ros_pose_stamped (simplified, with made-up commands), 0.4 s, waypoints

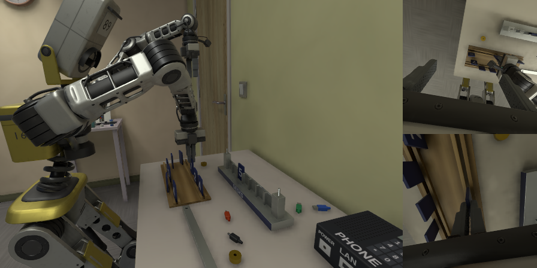R 420 2 85, 0 1 -100, 100 5 0, 5. L 481 180 411, 0 0 -100, 0 -100 0, 110. Base. Camera 278 -754 392, 23 94 -26, 97 -25 -4
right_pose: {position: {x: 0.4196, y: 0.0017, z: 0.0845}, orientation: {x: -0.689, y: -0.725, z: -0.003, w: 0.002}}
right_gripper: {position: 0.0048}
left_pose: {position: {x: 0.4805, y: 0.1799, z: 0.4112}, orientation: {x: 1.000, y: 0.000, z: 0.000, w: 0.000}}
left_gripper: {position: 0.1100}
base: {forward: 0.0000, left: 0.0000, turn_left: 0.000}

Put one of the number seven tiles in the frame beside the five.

right_pose: {position: {x: 0.4723, y: -0.0240, z: 0.1575}, orientation: {x: -0.689, y: -0.725, z: -0.003, w: 0.002}}
right_gripper: {position: 0.0000}
left_pose: {position: {x: 0.4802, y: 0.1798, z: 0.4113}, orientation: {x: 1.000, y: 0.000, z: 0.000, w: 0.000}}
